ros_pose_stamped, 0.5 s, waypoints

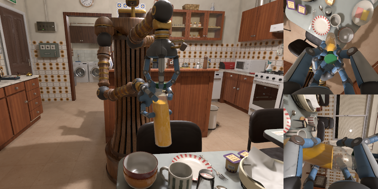R 874 58 1008, 96 25 -12, 26 -66 70, 82, tips 0 -58 178, 43 -4 176, -3 44 176, -57 -1 177. L 865 54 1098, 4 1 -100, 97 -24 4, 35, tips 0 26 178, 27 -1 178, -1 -28 179, -28 0 178. Camera 1525 -112 1222, -96 12 -25, 12 99 1
right_pose: {position: {x: 0.8737, y: 0.0581, z: 1.0082}, orientation: {x: 0.649, y: 0.373, z: 0.640, w: 0.175}}
right_gripper: {position: 0.0818}
right_thumb: {thumb_x: 0.0000, thumb_y: -0.0577, thumb_z: 0.1776}
right_index: {index_x: 0.0425, index_y: -0.0037, index_z: 0.1765}
right_middle: {middle_x: -0.0034, middle_y: 0.0438, middle_z: 0.1764}
right_ring: {ring_x: -0.0568, ring_y: -0.0013, ring_z: 0.1774}
left_pose: {position: {x: 0.8650, y: 0.0544, z: 1.0977}, orientation: {x: 0.786, y: 0.618, z: 0.019, w: 0.010}}
left_gripper: {position: 0.0350}
left_thumb: {thumb_x: 0.0000, thumb_y: 0.0263, thumb_z: 0.1783}
left_index: {index_x: 0.0273, index_y: -0.0008, index_z: 0.1780}
left_middle: {middle_x: -0.0008, middle_y: -0.0284, middle_z: 0.1785}
left_ring: {ring_x: -0.0283, ring_y: -0.0003, ring_z: 0.1784}

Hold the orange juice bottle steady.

right_pose: {position: {x: 0.8729, y: 0.0575, z: 1.0104}, orientation: {x: 0.650, y: 0.374, z: 0.639, w: 0.173}}
right_gripper: {position: 0.0675}
right_thumb: {thumb_x: -0.0010, thumb_y: -0.0395, thumb_z: 0.1720}
right_index: {index_x: 0.0414, index_y: -0.0039, index_z: 0.1764}
right_middle: {middle_x: -0.0024, middle_y: 0.0417, middle_z: 0.1763}
right_ring: {ring_x: -0.0298, ring_y: -0.0103, ring_z: 0.1684}
left_pose: {position: {x: 0.8642, y: 0.0542, z: 1.0969}, orientation: {x: 0.786, y: 0.618, z: 0.017, w: 0.007}}
left_gripper: {position: 0.0202}
left_thumb: {thumb_x: -0.0020, thumb_y: 0.0082, thumb_z: 0.1683}
left_index: {index_x: 0.0038, index_y: 0.0001, index_z: 0.1650}
left_middle: {middle_x: -0.0018, middle_y: 0.0011, middle_z: 0.1616}
left_ring: {ring_x: -0.0068, ring_y: -0.0033, ring_z: 0.1674}
